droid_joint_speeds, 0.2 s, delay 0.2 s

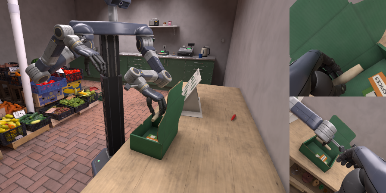R joints 78 63 -53 130 92 -88 -2, 357 -198 344, 12 12 -99, 69 70 17, 76, tips 15 1 124, 21 92 126, 4 92 125, -12 93 122, -27 94 107. L joints 4 47 -66 82 -9 -103 87, 549 51 146, 19 13 -97, -80 -56 -23, 16, tips 15 -29 125, 21 -60 126, 4 -61 125, -12 -60 121, -27 -56 109. Torso joints 664. Base. Camera 1165 -332 503, -84 42 -34, 45 89 1

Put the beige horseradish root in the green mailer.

[0.00, 0.00, 0.00, 0.01, 0.00, 0.00, 0.01, 0.21, 0.000, 0.000, 0.000, 0.000, 0.000, 0.000, 0.000, 0.000, 0.000, 0.000, 0.000, 0.000, 0.000, 0.000, 0.000, -0.19, 0.02, 0.16, -0.47, -0.10, -0.08, 0.38, 0.99, 0.000, 0.000, 0.000, 0.000, 0.000, 0.000, 0.000, 0.000, 0.000, 0.000, 0.000, 0.000, 0.000, 0.000, 0.000, 0.000, 0.000, 0.000, 0.00]
